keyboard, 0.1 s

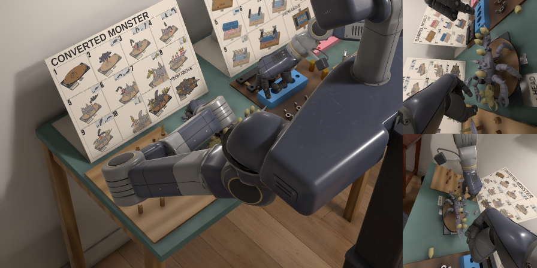R 199 1230 1291, -6 100 -2, -98 -6 -20, 0, tips 21 44 80, 17 49 125, 7 44 75, -10 40 67, -22 38 60. L 2 1287 1200, -41 91 6, -19 -2 -98, 11, tips 15 -28 124, 15 -65 125, 6 -43 74, -10 -40 66, -21 -39 60. Base. Camera 1345, 1 73 68, 100 -1 0

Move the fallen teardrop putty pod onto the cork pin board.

R> d2 r1 w1 l1 L> f4
